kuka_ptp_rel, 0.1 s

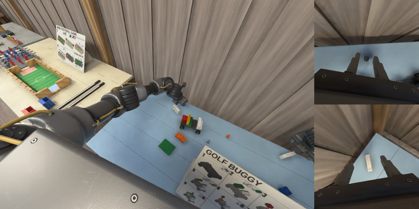R joints 70 51 -85 78 -69 -39 -15, 597 -519 109, 31 -39 -87, -79 -61 0, 74. L joints 57 10 -64 45 -43 -29 -111, 719 102 31, 45 -22 -87, -44 -90 0, 36. Torso joints 767. Base. Camera 120 31 718, 58 25 -78, 40 -92 0

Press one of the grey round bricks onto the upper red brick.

R: PTP_REL {A1 0.01, A2 0.00, A3 0.00, A4 0.04, A5 -0.04, A6 -0.02, A7 0.05}
L: PTP_REL {A1 -0.18, A2 -0.13, A3 -0.29, A4 -0.38, A5 0.59, A6 0.24, A7 -0.35}
